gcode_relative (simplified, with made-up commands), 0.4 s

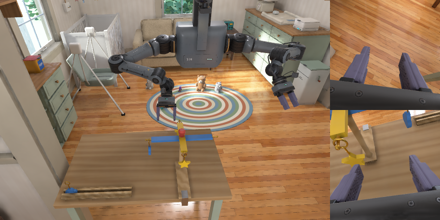R 506 -215 207, 82 -1 -57, 0 -100 1, 82. L 529 428 308, 71 32 -63, 41 -91 0, 52. Base. Camera 1441 -167 937, -81 -5 -58, -4 100 -3

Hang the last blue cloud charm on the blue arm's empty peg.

T2 G91 G1 X0.1 Y-0.3 Z0.5
M100 (base) 8.3 -93.6 -11.1
